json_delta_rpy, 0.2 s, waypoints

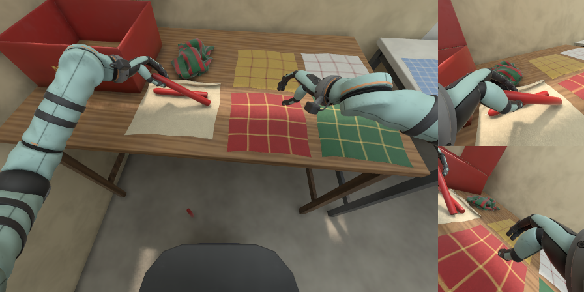R 573 -183 907, 27 35 -90, 93 16 34, 31, tips 13 17 104, 17 62 105, 4 62 105. L 644 172 901, 4 -64 -77, -99 6 -10, 17, tips 13 -22 105, 19 -52 105, 4 -51 105. Base. Head 0 46. Camera 189 0 1264, 51 0 -86, 0 -100 0

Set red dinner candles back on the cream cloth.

{"right": {"position": {"x": -0.1, "y": -1.0, "z": 0.1}, "grip": 0.38, "thumb": {"thumb_x": 0.2, "thumb_y": -0.4, "thumb_z": 0.0}}, "left": {"position": {"x": 1.0, "y": 10.4, "z": -15.5}, "rotation": {"roll": -6.1, "pitch": 0.6, "yaw": 0.3}, "grip": 0.03, "thumb": {"thumb_x": 1.7, "thumb_y": -15.2, "thumb_z": -4.1}, "index": {"index_x": -1.1, "index_y": 10.5, "index_z": -3.8}, "middle": {"middle_x": 0.2, "middle_y": 2.9, "middle_z": -1.2}}, "base": {"forward": 0.0, "left": 0.1, "turn_left": 0.0}}
